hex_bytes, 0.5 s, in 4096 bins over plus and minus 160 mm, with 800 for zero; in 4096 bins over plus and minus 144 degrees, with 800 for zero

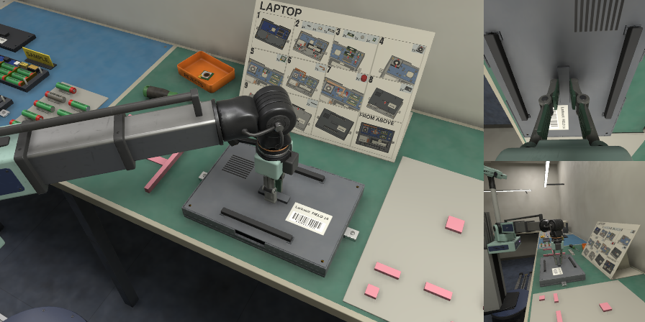R 24 773 611, -1 100 0, 48 0 88, 17. Base. Camera 820, -4 74 67, 100 6 0

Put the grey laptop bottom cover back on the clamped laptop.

7FE80380D800800800ABE800800800
